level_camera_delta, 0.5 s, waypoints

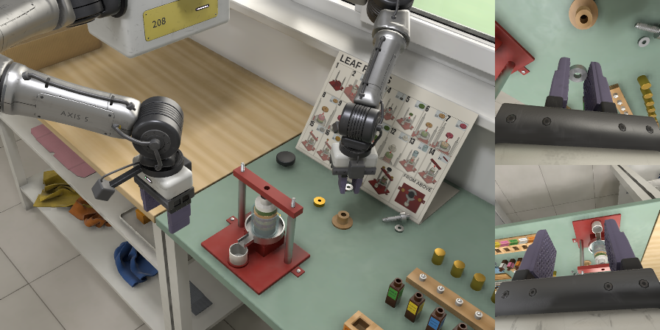R -125 668 700, 0 100 0, -68 0 73, 60. L 250 849 988, 0 100 0, 100 0 3, 21. Base. Camera 994, 1 63 78, 100 -2 0

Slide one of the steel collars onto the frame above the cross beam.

R500500500 L397406414500527500479 B500500500
